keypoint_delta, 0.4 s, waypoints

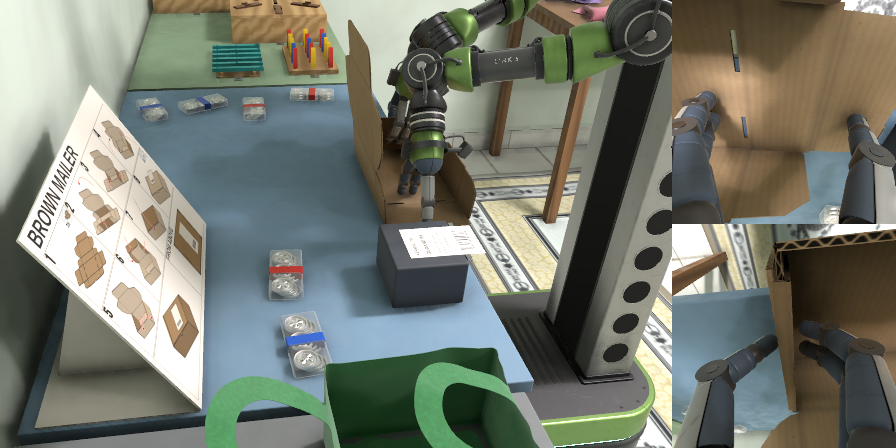R 136 573 1268, -24 97 -4, 16 0 -99, 20, tips 0 -14 143, 12 23 145, -12 22 146. L 160 597 994, -5 100 0, 13 0 -99, 126, tips 0 76 146, 12 -74 146, -12 -74 146. Base. Camera 1416, 1 54 84, 100 -2 0

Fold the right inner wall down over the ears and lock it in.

R479442503530505516534505496t500491501i500500501m500501500 L500500500500500500500500500t500500500i500500500m500499499 B500500500
